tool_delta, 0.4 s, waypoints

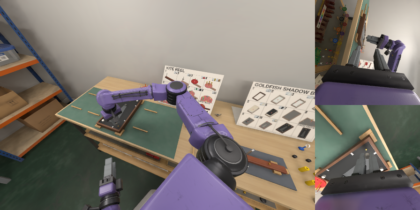R -264 541 392, -7 100 5, -70 -1 -71, 15. L -217 535 152, -31 8 95, -3 -100 8, 40. Base. Head -43 45. Camera 624, 0 71 71, 100 0 0

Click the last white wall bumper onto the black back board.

R503497522500500500486 L500500500 B500500500 E500500
